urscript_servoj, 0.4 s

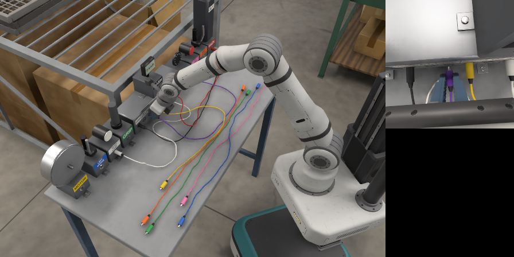R joints 42 34 98 -8 23 13, 536 -437 888, 27 -31 -91, -74 -67 1, 12. Torso joints 431. Base. Camera 711 588 1956, -21 -63 -75, -95 31 0
servoj([0.7246, 0.5928, 1.7162, -0.1312, 0.4091, 0.2215])
rq_move(227)
set_torso([0.431])
set_base([0.000, 0.000, 0.0000])

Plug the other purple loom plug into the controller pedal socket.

servoj([0.7279, 0.6163, 1.6712, -0.1215, 0.4293, 0.2082])
rq_move(255)
set_base([0.000, 0.000, 0.0006])
